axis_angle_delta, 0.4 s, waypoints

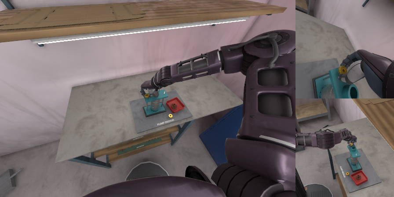R 491 -49 1090, 0 0 -100, 67 75 0, 19, tips 11 23 104, 20 54 105, 5 55 106, -8 34 51, -17 33 46. Base. Head -7 52. Camera 127 -10 1524, 62 -8 -78, -12 -99 0

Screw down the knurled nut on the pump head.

position: 0.0 0.0 0.0; rotation: 0.00 -0.01 -1.00 43.0; gripper: 0.4; thumb: 0.3 1.3 -0.3; index: -0.1 -0.8 -0.2; middle: 0.0 -0.9 -0.4; ring: 0.0 0.1 -0.3; little: 0.0 0.1 -0.3
base: 0.0 0.0 0.0
